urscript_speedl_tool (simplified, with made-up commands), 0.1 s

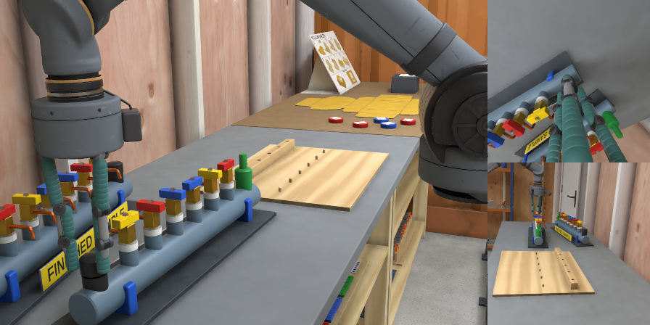R -196 295 649, 0 100 0, -24 0 -97, 32. Base. Camera 397, -1 27 96, 100 2 0

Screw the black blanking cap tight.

speedl(in_tool([0.000, 0.000, 0.000, 0.01, 0.01, 0.04]), a=5)
rq_move(199)
set_base([0.000, 0.000, 0.00])
